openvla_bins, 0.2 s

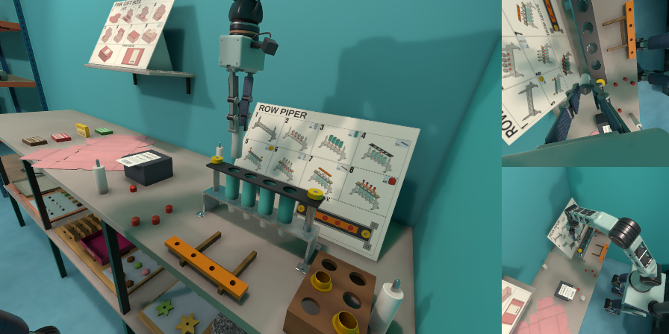R -30 -108 549, -8 92 39, -56 28 -78, 25. Base. Camera 1165, 8 -92 -39

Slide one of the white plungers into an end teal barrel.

153 135 103 128 128 128 27 128 128 128
